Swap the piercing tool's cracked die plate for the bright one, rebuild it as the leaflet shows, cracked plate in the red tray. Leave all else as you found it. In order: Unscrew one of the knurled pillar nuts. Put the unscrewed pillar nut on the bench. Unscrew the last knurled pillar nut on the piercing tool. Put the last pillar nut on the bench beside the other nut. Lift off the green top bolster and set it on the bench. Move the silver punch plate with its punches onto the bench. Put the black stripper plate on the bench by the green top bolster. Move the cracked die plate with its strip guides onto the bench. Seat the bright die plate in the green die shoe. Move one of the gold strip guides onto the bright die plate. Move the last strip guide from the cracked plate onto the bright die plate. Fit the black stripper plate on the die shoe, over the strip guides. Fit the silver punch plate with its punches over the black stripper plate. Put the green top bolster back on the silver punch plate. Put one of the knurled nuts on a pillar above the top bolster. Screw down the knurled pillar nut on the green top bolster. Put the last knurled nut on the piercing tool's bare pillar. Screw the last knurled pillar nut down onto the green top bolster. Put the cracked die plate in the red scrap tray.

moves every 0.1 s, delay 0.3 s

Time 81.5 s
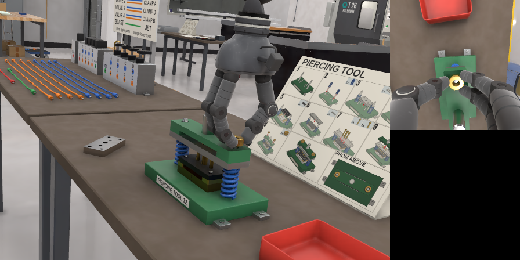C516 R526553439500600499413500450017t500479676i515519678m485519677e460425359

R497499502500450500500e502502501
R497499502501450500500i500491497e502504499
R497499501501450500500e502503499
R497499501501450499500e502504499
R497499502500450499500t500504499i500496499m500497500e503504499
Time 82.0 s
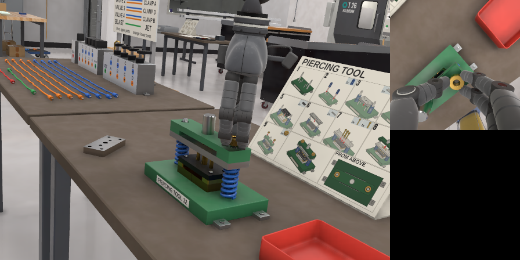C516 R525553440500600499487499401017t500479676i515519678m485519677e457420363

R497499501500450500500t500501500i500500501m500499500e503505500
R498499501500458500500t500498500i500502500m500501500e504507499
R498499501500481500500t500497500i500503500m500503500e506512494
R499499502500508500500t500496500i500504500m500504500
R499498502501532500500t500495500i500506500m500505500
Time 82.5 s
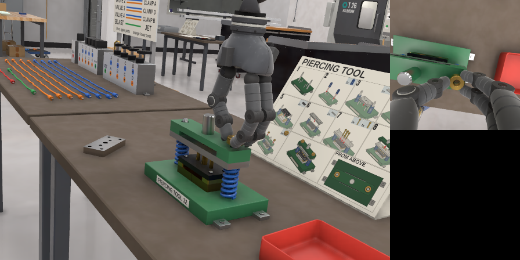C516 R525553440500600499569499428018t500479676i515520679m485520678e457419363

R499498501500546500500m500505499
R499499500500552501500i500503499
R499498501500553501500m500502500e509518495
R500499501500553500500m500500501
R500498501500553500500
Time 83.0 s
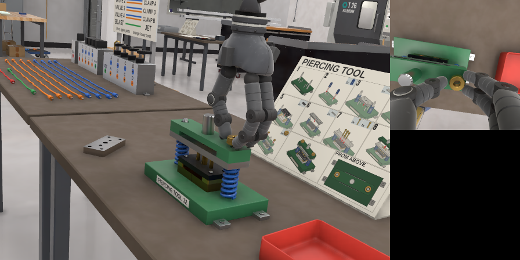C516 R525553440500600500554500416030t500474676i515526679m485525678e460425359

R499499500500552500500e507515496
R499498500499551500500t500499501
R499498500499550500500
R499499500500550500500
R499499499500550500500e506515495
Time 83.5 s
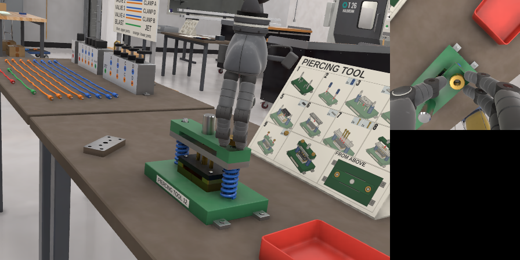C516 R525553440500600500462500407032t500473676i515527678m485527678e463433354

R499499499500551500500
R499498500500551500500e505512498
R499498500500550500500
R499498500500550500500
R498499500500551501500e505514498
